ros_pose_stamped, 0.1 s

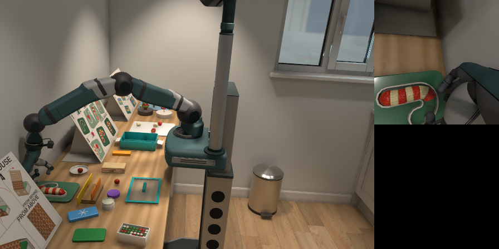R 615 303 926, -35 -36 -86, 64 58 -50, 25, tips 16 18 110, 17 72 107, 6 44 74. Base. Camera 31 1397 1621, 2 -93 -36, -100 -5 6
pose: {position: {x: 0.6149, y: 0.3028, z: 0.9260}, orientation: {x: -0.388, y: -0.884, z: 0.246, w: 0.090}}
gripper: {position: 0.0249}
thumb: {thumb_x: 0.0162, thumb_y: 0.0180, thumb_z: 0.1096}
index: {index_x: 0.0167, index_y: 0.0721, index_z: 0.1069}
middle: {middle_x: 0.0061, middle_y: 0.0436, middle_z: 0.0741}
base: {forward: 0.0000, left: 0.0000, turn_left: 0.000}

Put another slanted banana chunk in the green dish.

pose: {position: {x: 0.5956, y: 0.2856, z: 0.9441}, orientation: {x: -0.432, y: -0.863, z: 0.239, w: 0.107}}
gripper: {position: 0.0240}
thumb: {thumb_x: 0.0163, thumb_y: 0.0191, thumb_z: 0.1069}
index: {index_x: 0.0164, index_y: 0.0737, index_z: 0.1073}
middle: {middle_x: 0.0061, middle_y: 0.0436, middle_z: 0.0748}
base: {forward: -0.0001, left: 0.0000, turn_left: 0.000}
